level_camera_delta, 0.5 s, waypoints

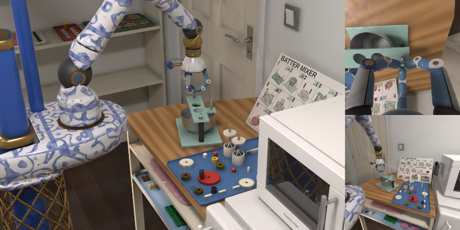R 51 821 1803, 1 100 -1, 45 0 89, 10, tips 0 -13 133, 11 7 132, -11 6 133. Base. Camera 1753, -2 45 89, 100 4 0

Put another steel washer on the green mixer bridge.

R498508500500500500490t500503498i496497497m505498497 B500500500
